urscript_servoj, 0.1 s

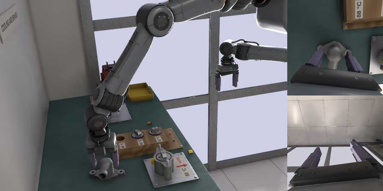R joints 7 -6 -38 88 1 -98 37, 391 30 70, 0 0 -100, 0 100 0, 94. L joints -42 85 -51 53 16 38 -109, 56 788 53, 18 -9 -98, -43 -90 0, 69. Torso joints 529. Base. Camera -894 980 715, 86 -32 -40, -38 -92 -7
servoj([0.1268, -0.0971, -0.6667, 1.5443, 0.0200, -1.7041, 0.6529]) # right
rq_move(0) # right
servoj([-0.7268, 1.4868, -0.8851, 0.9211, 0.2826, 0.6649, -1.9063]) # left
rq_move(67) # left
set_torso([0.529])
set_base([0.000, 0.000, 0.0000])

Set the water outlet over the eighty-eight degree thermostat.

servoj([-0.6793, 1.4562, -0.8826, 0.8941, 0.2174, 0.6730, -1.9615]) # left
set_base([0.000, 0.000, 0.0002])
